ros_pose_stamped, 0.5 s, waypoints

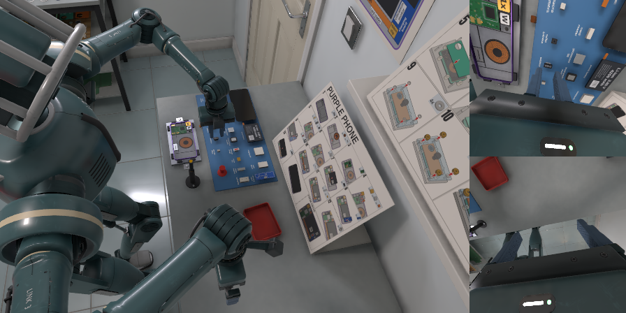R 359 -320 282, 0 0 -100, 0 -100 0, 110. L 443 207 52, 0 0 -100, 100 -1 0, 24. Base. Camera 302 -531 1004, 16 55 -82, 97 -22 4
right_pose: {position: {x: 0.3585, y: -0.3196, z: 0.2816}, orientation: {x: -1.000, y: 0.000, z: 0.000, w: 0.000}}
right_gripper: {position: 0.1100}
left_pose: {position: {x: 0.4430, y: 0.2065, z: 0.0519}, orientation: {x: -0.711, y: -0.703, z: 0.002, w: 0.000}}
left_gripper: {position: 0.0239}
base: {forward: 0.0000, left: 0.0000, turn_left: 0.000}

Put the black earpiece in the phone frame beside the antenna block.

right_pose: {position: {x: 0.3585, y: -0.3196, z: 0.2814}, orientation: {x: -1.000, y: 0.000, z: 0.000, w: 0.000}}
left_pose: {position: {x: 0.4419, y: 0.2088, z: 0.0247}, orientation: {x: -0.712, y: -0.702, z: -0.005, w: -0.001}}
base: {forward: 0.0001, left: -0.0001, turn_left: 0.000}
